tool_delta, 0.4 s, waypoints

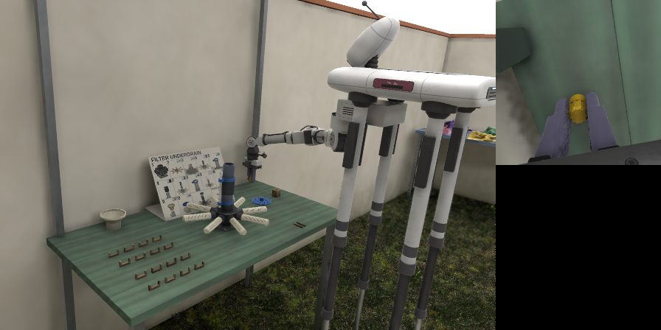R 62 695 2108, 0 100 0, 72 0 -69, 18. Base. Camera 744, 2 28 96, 100 -6 0

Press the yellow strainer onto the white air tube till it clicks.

R402556416500500500491 B500500500
